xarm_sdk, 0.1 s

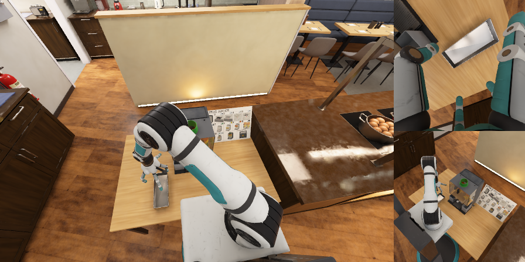R 418 378 233, 2 -3 -100, -3 100 -3, 129, tips 0 -73 146, 112 -37 130, 43 59 147, -43 59 147, -112 -36 130. Base. Head -9 52. Camera 17 179 1112, 61 -9 -78, -15 -99 0
arm.set_servo_cartesian([418.3, 377.7, 233.1, -178.3, 1.0, -178.4])
arm.set_gripper_position(694)
arm.move_thumb(0.0, -72.6, 146.3)
arm.move_index(112.1, -36.6, 129.8)
arm.move_middle(42.6, 58.6, 146.7)
arm.move_ring(-42.6, 58.8, 146.6)
arm.move_little(-112.0, -36.3, 130.0)
base.move(0.0, 0.0, 0.0)
head.move(-8.6, 51.5)

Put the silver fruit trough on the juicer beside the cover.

arm.set_servo_cartesian([401.3, 381.6, 177.0, -179.3, 0.6, -179.4])
arm.set_gripper_position(697)
arm.move_thumb(0.0, -72.4, 146.2)
arm.move_index(113.9, -37.2, 128.0)
arm.move_middle(42.8, 58.2, 146.5)
arm.move_ring(-42.5, 58.3, 146.4)
arm.move_little(-113.9, -37.0, 128.0)
base.move(-0.1, -0.2, 0.0)
